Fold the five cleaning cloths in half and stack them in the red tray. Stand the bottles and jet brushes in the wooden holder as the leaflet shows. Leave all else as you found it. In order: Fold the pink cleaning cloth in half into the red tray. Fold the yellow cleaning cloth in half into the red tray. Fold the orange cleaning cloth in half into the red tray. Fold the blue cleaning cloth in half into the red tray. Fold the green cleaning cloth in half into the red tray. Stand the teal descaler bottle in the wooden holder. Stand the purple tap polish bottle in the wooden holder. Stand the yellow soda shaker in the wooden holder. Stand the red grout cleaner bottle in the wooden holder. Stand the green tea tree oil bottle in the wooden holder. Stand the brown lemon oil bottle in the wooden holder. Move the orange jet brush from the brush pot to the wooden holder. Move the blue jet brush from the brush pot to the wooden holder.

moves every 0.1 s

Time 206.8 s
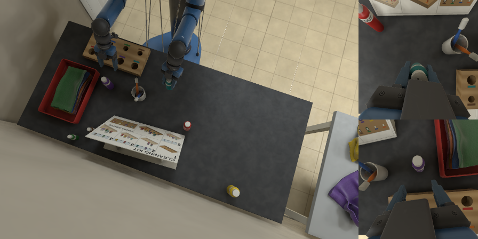C580 R404764371488590459404500527068e426734470 L484764345479590463413500550041e519732441

R499501497
R498502495
R497502494
R496503492
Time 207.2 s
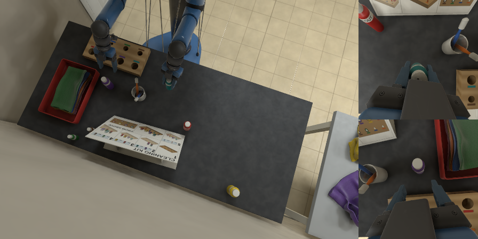C580 R403765369488590459404500527068e426733469 L484763345479590463413500550041e519732441

R496504490
R496506490
R495507489
R494508487
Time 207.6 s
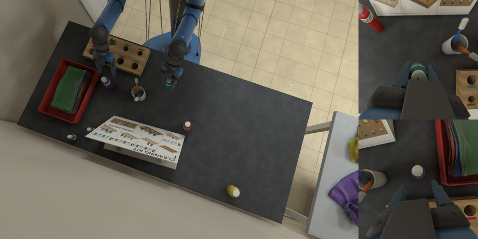C580 R401768364488590459404500527068e425732465 L484763345479590463413500550041e519732441

R495510486
R495511486
R496513488
R497513489
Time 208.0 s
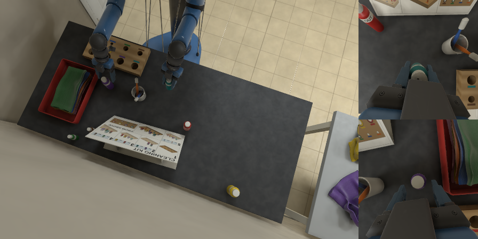C580 R399774358488591459404500527068e423731460 L484764345479590463413500550041e519732441

R497513491
R497512492
R498511493
R499509494
